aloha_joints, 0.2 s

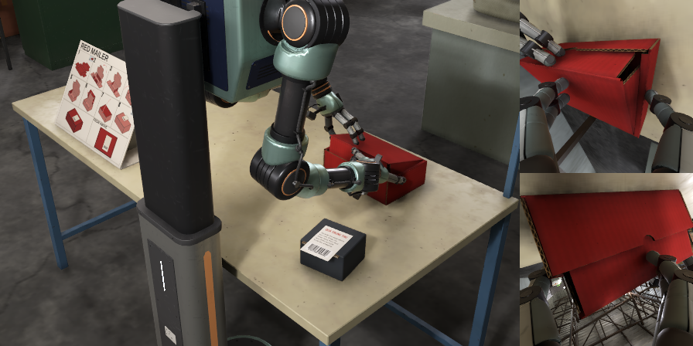R joints -14 -8 83 67 -28 -157, 492 -71 90, 78 47 -42, -36 88 31, 126, tips 0 -77 143, 12 61 147, -12 78 146. L joints 14 -6 75 27 -80 -100, 523 71 106, 14 -53 -83, 18 84 -51, 103, tips 0 61 146, 12 -58 147, -12 -59 147. Torso joints 872. Base. Camera -762 -1068 1048, 55 65 -52, 76 -65 -3
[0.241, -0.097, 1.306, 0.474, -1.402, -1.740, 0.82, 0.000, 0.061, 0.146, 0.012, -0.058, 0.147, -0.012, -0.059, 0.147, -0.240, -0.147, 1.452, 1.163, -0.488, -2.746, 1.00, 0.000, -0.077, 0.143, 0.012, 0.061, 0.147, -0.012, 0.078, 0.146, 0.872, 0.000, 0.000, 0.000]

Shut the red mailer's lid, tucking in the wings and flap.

[0.238, -0.106, 1.298, 0.468, -1.397, -1.744, 0.69, 0.000, 0.049, 0.147, 0.012, -0.053, 0.148, -0.012, -0.059, 0.147, -0.234, -0.153, 1.447, 1.163, -0.488, -2.726, 0.92, 0.000, -0.068, 0.146, 0.012, 0.063, 0.147, -0.012, 0.077, 0.144, 0.872, 0.000, 0.000, 0.000]
